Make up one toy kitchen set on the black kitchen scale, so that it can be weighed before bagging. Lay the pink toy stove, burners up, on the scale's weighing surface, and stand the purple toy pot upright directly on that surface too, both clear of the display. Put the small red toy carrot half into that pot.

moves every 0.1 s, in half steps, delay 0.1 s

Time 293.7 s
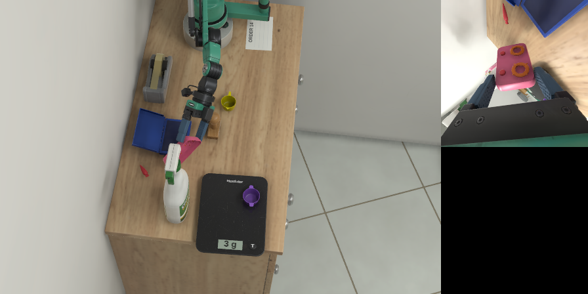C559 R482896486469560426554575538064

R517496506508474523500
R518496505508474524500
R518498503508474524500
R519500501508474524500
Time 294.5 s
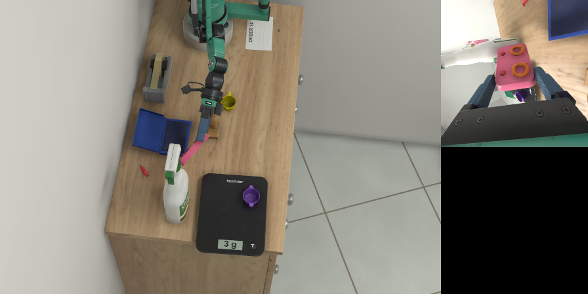C559 R490895487478558422504581559064

R517502494506474524500
R518502492505474526500
R516502491505476526500
R515504489505476526500
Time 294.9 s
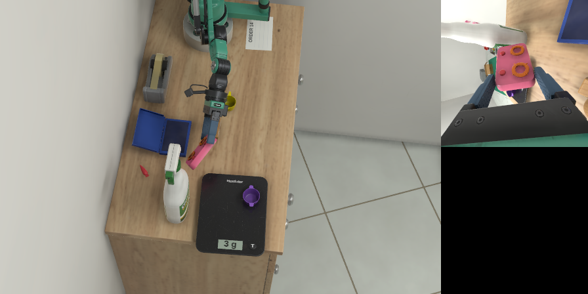C559 R494896485482557420476577560064

R513504488503476527500
R513504488503476527500
R512504485504476527500
R513506483504476527500
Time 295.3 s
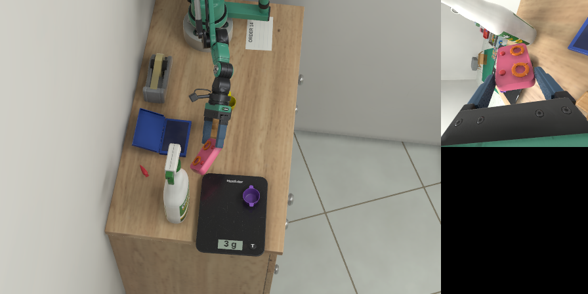C559 R497897483485556418451568555064

R511508483503476527500
R508508484502476529500
R508508484502478529500
R509508482502478529500
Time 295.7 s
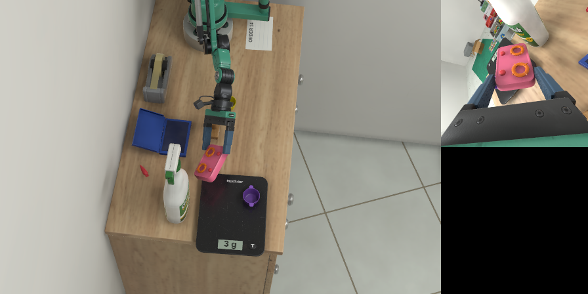C559 R499898479488554417429553545064

R507510481502478529500
R505510481502478529500
R506510479502478529500
R506512479502478529500
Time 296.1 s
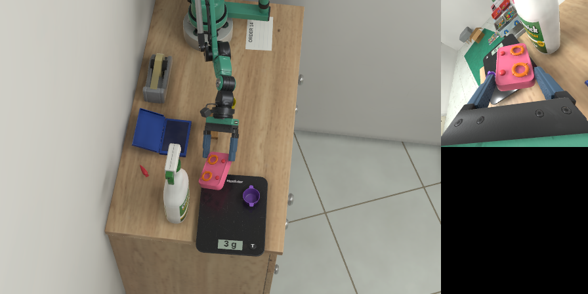C559 R501901475490553416412535532064

R504512478501478530500
R503512475499480530500
R504514474499480530500
R503518469501482526500
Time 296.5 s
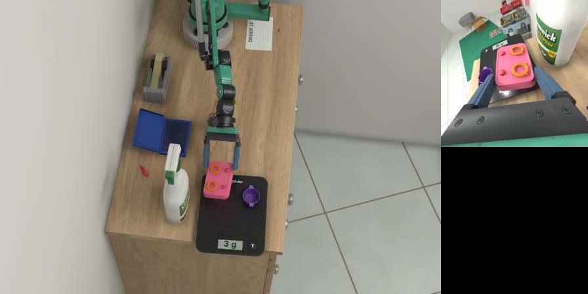C559 R502903469492551414402514517064

R504520467502484522500
R503512480501490513500
R500504494
hold
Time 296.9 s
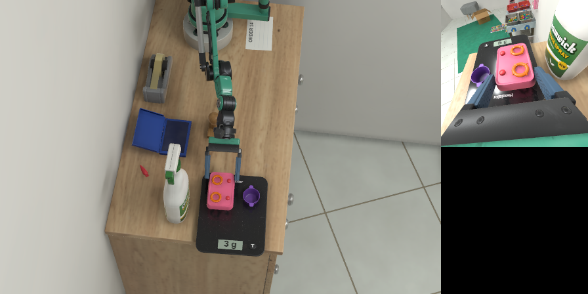C559 R503906464494551414400500507064

hold
R500520489499502502500
R499538480499504502500
R499538480
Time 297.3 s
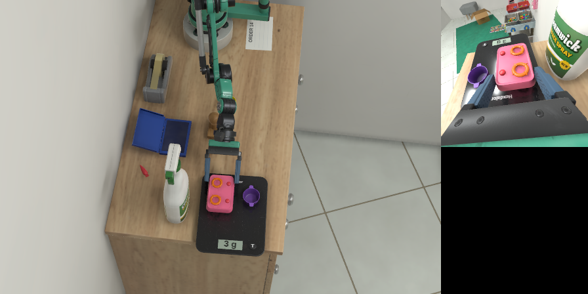C559 R503909462492550414400500509064

R499528487
R498514493
hold
hold
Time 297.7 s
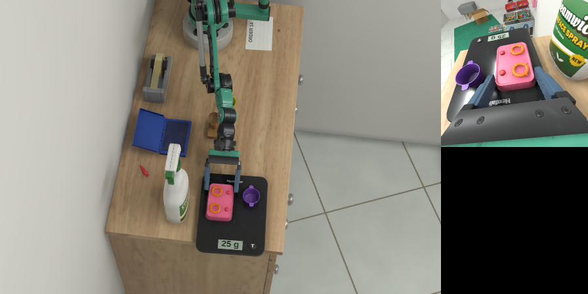C559 R502914460492550414400500509064

hold
R500500500500500500512
hold
hold
